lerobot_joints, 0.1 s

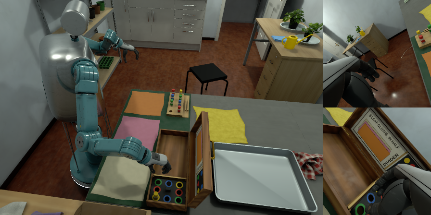R joints -13 35 71 98 56 -87 -29, 242 -669 117, 0 -1 -100, 95 -33 0, 29, tips 14 25 125, 21 68 125, 4 68 126. L joints 50 37 -38 144 32 -114 58, 426 173 227, 9 0 -100, -100 4 -9, 70, tips 15 -4 125, 21 -89 126, 4 -89 125. Torso joints 272. Base. Camera 32 -1121 927, 34 68 -66, 90 -44 0
{"right_j1.pos": -13.1, "right_j2.pos": 34.8, "right_j3.pos": 71.4, "right_j4.pos": 97.9, "right_j5.pos": 55.7, "right_j6.pos": -86.7, "right_j7.pos": -29.0, "right_grip.pos": 30, "right_thumb_x.pos": 14.5, "right_thumb_y.pos": 24.7, "right_thumb_z.pos": 124.9, "right_index_x.pos": 21.5, "right_index_y.pos": 68.3, "right_index_z.pos": 125.1, "right_middle_x.pos": 3.8, "right_middle_y.pos": 68.4, "right_middle_z.pos": 125.5, "left_j1.pos": 50.4, "left_j2.pos": 37.4, "left_j3.pos": -38.3, "left_j4.pos": 143.9, "left_j5.pos": 31.8, "left_j6.pos": -113.6, "left_j7.pos": 57.6, "left_grip.pos": 73, "left_thumb_x.pos": 15.2, "left_thumb_y.pos": -4.4, "left_thumb_z.pos": 124.7, "left_index_x.pos": 21.1, "left_index_y.pos": -89.2, "left_index_z.pos": 125.5, "left_middle_x.pos": 4.2, "left_middle_y.pos": -89.4, "left_middle_z.pos": 125.3, "t1.pos": 271.7, "forward.pos": 0.0, "left.pos": 0.0, "turn_left.pos": 0.0}

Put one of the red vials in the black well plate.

{"right_j1.pos": -11.1, "right_j2.pos": 32.5, "right_j3.pos": 65.6, "right_j4.pos": 106.3, "right_j5.pos": 52.3, "right_j6.pos": -87.4, "right_j7.pos": -21.0, "right_grip.pos": 30, "right_thumb_x.pos": 14.7, "right_thumb_y.pos": 24.8, "right_thumb_z.pos": 124.9, "right_index_x.pos": 21.4, "right_index_y.pos": 68.4, "right_index_z.pos": 125.1, "right_middle_x.pos": 3.8, "right_middle_y.pos": 68.6, "right_middle_z.pos": 125.6, "left_j1.pos": 50.4, "left_j2.pos": 37.5, "left_j3.pos": -38.3, "left_j4.pos": 143.9, "left_j5.pos": 31.8, "left_j6.pos": -113.5, "left_j7.pos": 57.6, "left_grip.pos": 73, "left_thumb_x.pos": 15.3, "left_thumb_y.pos": -4.1, "left_thumb_z.pos": 124.7, "left_index_x.pos": 21.0, "left_index_y.pos": -89.0, "left_index_z.pos": 124.7, "left_middle_x.pos": 4.2, "left_middle_y.pos": -89.8, "left_middle_z.pos": 126.0, "t1.pos": 271.7, "forward.pos": 0.0, "left.pos": 0.0, "turn_left.pos": 0.0}
